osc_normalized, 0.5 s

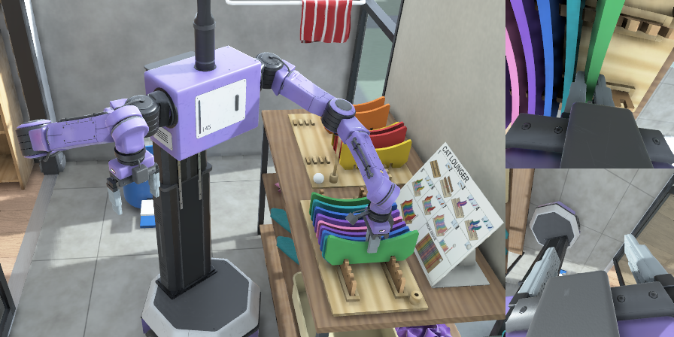R 329 -429 419, 0 0 -100, 0 -100 0, 94. L 642 172 121, 0 0 -100, 82 -58 0, 15. Base. Camera 1241 -902 1244, -59 55 -59, 67 75 4

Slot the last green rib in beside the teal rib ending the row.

[0.000, 0.000, 0.000, 0.000, 0.000, 0.000, -1.00, -0.020, 0.009, -0.027, 0.000, 0.000, 0.000, 0.87, 0.000, 0.000, 0.000]
